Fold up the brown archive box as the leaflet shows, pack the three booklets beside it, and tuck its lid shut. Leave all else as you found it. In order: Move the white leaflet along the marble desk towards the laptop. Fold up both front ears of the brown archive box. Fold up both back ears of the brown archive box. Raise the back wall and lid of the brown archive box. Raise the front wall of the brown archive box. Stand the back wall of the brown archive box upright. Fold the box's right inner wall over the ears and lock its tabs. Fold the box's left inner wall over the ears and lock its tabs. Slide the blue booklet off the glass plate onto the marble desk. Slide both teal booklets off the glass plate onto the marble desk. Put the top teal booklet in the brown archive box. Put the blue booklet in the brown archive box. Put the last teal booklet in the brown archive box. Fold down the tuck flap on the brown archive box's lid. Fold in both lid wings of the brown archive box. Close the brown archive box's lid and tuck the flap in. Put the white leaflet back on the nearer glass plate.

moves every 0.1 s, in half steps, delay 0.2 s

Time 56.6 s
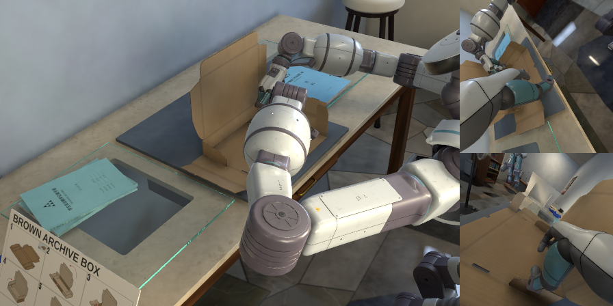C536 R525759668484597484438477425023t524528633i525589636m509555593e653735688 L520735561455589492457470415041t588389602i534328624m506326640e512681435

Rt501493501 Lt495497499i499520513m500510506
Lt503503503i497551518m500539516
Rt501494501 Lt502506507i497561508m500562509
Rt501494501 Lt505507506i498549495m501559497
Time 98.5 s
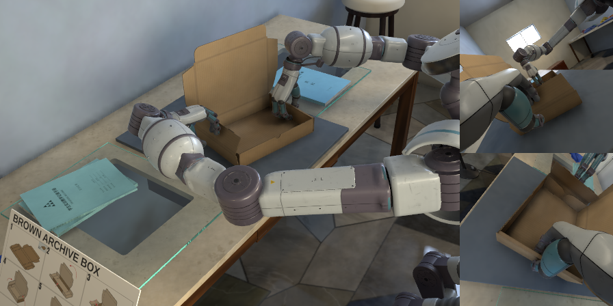C536 R546766678524595518423530444005t522549651i530574652m506576652e660720694 L475752622536589527429545446034t521469653i529415654m506415655e498717507

L533526530476500531500i501499501
L526530523476500531500i501496501m500499500
L518532516478500530500
L510530513478500530500i500496501m501499501e499464516
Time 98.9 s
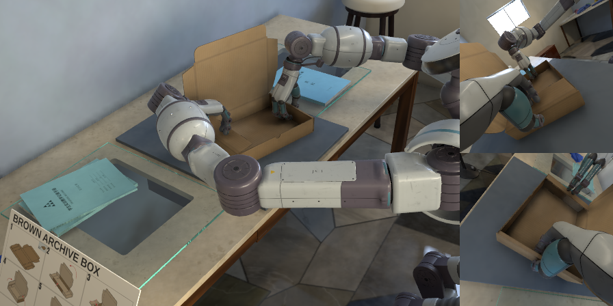C536 R546766678524595518423530444005t522549651i530574652m506576652e660720694 L482756627515598511422519440033t521469653i530416654m505415654e497710510

L506530508478500527500i500499500e500466520
L503530508481500525500i500501500m501498502e502472519
L501534504483500524500
L498532501483500521500m500498501
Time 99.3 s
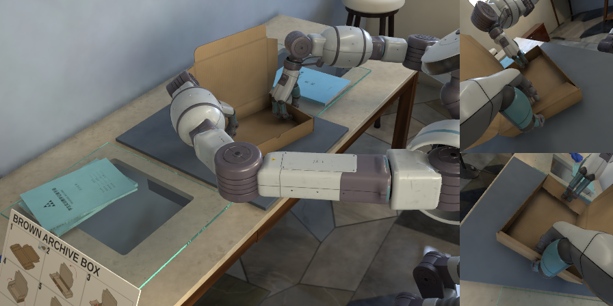C536 R546766678524595518423530444005t522549651i530574652m506576652e660720694 L484761629495600496421493439035t521470653i530413655m506415654e497703514

L494524499487500515500
L493518498491500512500m499500500
L493512498493500508500t500498501m499501500
Lt500496500m500501499
